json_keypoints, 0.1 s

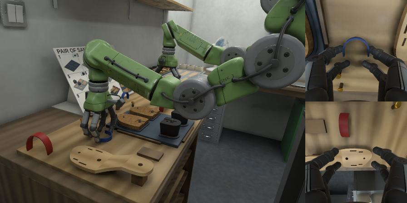R 481 -258 113, 0 0 -100, 100 0 0, 73, tips 19 -45 146, 18 44 146, -18 44 146, -18 -45 147. L 543 173 30, 1 -2 -100, 2 100 -2, 51, tips 19 33 147, 18 -34 147, -18 -22 145, -18 22 145. Base. Camera 155 671 365, 36 -87 -33, -91 -41 7
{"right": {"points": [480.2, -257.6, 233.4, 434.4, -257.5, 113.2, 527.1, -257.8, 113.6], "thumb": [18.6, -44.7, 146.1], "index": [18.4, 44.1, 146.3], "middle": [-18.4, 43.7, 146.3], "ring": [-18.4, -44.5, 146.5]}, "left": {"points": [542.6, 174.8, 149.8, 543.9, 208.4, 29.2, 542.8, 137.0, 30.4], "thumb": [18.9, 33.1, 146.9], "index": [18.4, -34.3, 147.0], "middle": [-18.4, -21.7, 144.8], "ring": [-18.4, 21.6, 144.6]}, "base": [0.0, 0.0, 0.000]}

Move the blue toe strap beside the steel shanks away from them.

{"right": {"points": [480.1, -257.6, 233.4, 434.4, -257.4, 113.3, 526.7, -257.7, 113.6], "thumb": [18.7, -44.8, 146.1], "index": [18.4, 44.3, 146.3], "middle": [-18.4, 44.7, 146.2], "ring": [-18.4, -44.3, 146.5]}, "left": {"points": [541.6, 175.4, 147.2, 543.6, 201.2, 26.8, 542.7, 145.7, 27.6], "thumb": [18.9, 15.4, 142.4], "index": [18.4, -8.6, 140.1], "middle": [-18.4, -9.7, 140.9], "ring": [-18.4, 9.6, 140.7]}}
